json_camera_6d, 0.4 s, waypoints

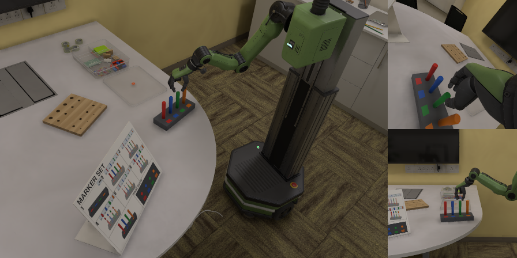R -79 -203 1745, -11 73 68, -99 -3 -13, 27, tips 15 25 125, 24 67 126, 5 68 125, -10 42 58. Base. Camera 1247, 8 -71 -70
{"arm": {"position": [-0.079, -0.203, 1.745], "rotation": [0.077, 0.688, -0.722, -0.991, -0.026, -0.131], "gripper": 0.027, "thumb": [0.015, 0.025, 0.125], "index": [0.024, 0.067, 0.126], "middle": [0.005, 0.068, 0.125], "ring": [-0.010, 0.042, 0.058]}, "base": [0.000, 0.000, 0.000]}

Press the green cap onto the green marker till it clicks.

{"arm": {"position": [-0.075, -0.280, 1.738], "rotation": [-0.147, 0.683, -0.716, -0.985, -0.167, 0.043], "gripper": 0.051, "thumb": [0.015, 0.014, 0.125], "index": [0.024, 0.080, 0.125], "middle": [0.006, 0.080, 0.125], "ring": [-0.010, 0.041, 0.065]}, "base": [0.000, 0.000, 0.000]}
